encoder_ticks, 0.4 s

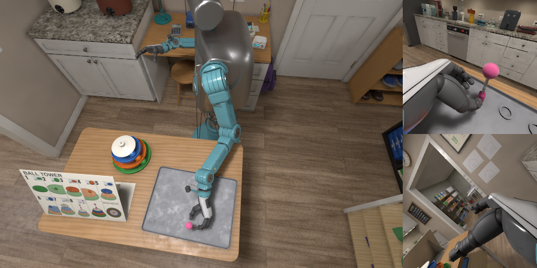R joints -12 27 -2 127 71 -22 46, 428 -157 236, 34 94 0, 94 -34 3, 96, tips 15 -12 123, 21 106 124, 4 106 125. L joints -14 12 62 99 -9 -50 99, 165 745 50, 58 47 -67, 63 -78 0, 36, tips 16 -22 124, 21 -73 125, 4 -73 125. Torso joints 389. Base. Camera 100 835 1075, 1 -48 -88, -100 4 -4
1914,2353,2030,3495,2858,1799,2574,96,15,-12,123,21,106,124,4,106,125,1886,2182,2756,3172,1943,1484,3171,36,16,-22,124,21,-73,125,4,-73,125,389,0,0,2048

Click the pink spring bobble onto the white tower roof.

1914,2354,2029,3494,2860,1801,2572,96,15,-12,123,21,106,124,4,106,125,1930,2213,2733,3073,1899,1531,3200,34,15,-21,125,21,-72,126,4,-72,126,389,0,0,2048
